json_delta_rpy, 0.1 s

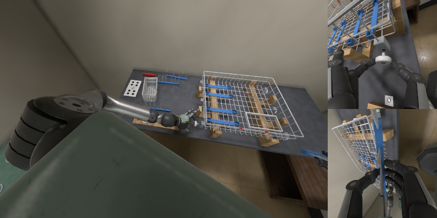R 489 -446 289, 46 46 -76, -78 -20 -60, 9, tips 0 -15 145, 23 12 146, 0 12 146, -23 12 147. L 478 32 61, 58 -57 -58, -81 -32 -49, 34, tips 0 28 145, 23 -90 139, 0 -23 146, -23 -90 139. Base. Camera 112 35 732, 45 29 -85, 54 -84 0

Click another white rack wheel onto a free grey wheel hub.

{"right": {"grip": 0.00}, "left": {"position": {"x": 1.9, "y": -2.0, "z": -2.9}, "rotation": {"roll": 0.0, "pitch": 0.0, "yaw": -0.3}, "grip": 0.15}}
